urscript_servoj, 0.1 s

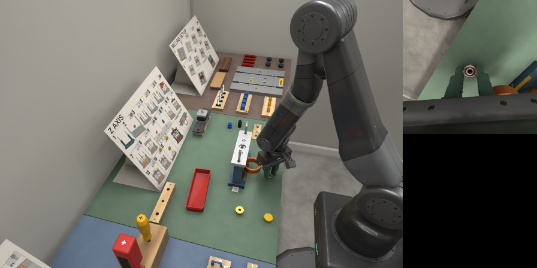R joints 26 44 118 0 18 -155, 325 -199 24, -1 0 -100, 77 64 0, 20. Torso joints 481. Base. Camera 382 483 811, 21 -71 -67, -96 -27 -2
servoj([0.4455, 0.7656, 2.0657, -0.0049, 0.3137, -2.7062])
rq_move(208)
set_torso([0.481])
set_base([0.000, 0.000, 0.0000])

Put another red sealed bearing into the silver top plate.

servoj([0.4434, 0.6389, 2.0571, -0.0035, 0.4500, -2.7053])
rq_move(255)
set_base([0.000, 0.000, 0.0001])
